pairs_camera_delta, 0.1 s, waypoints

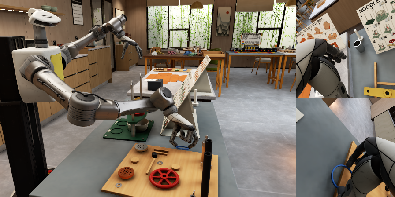R 150 208 931, -9 100 0, 94 8 -33, 29, tips 14 18 124, 17 79 123, 7 48 70, -11 45 62. L -113 -277 1461, 0 96 29, -99 4 -13, 104, tips 9 10 133, 25 -112 135, 6 -113 135, -11 -113 131. Base. Camera 492, -1 -96 -29

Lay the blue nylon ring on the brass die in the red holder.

R: position x=-4 y=-63 z=-19 rotation rx=+4.2 ry=-3.4 rz=-1.6 grip=-15 thumb thumb_x=+0 thumb_y=+5 thumb_z=-1 index index_x=+1 index_y=-5 index_z=-1 middle middle_x=+0 middle_y=+0 middle_z=+0 ring ring_x=+0 ring_y=+1 ring_z=+0 | L: position x=+0 y=+0 z=+1 rotation rx=-0.1 ry=+0.0 rz=-0.1 | base forward=+0 left=+0 turn_left=+0.0
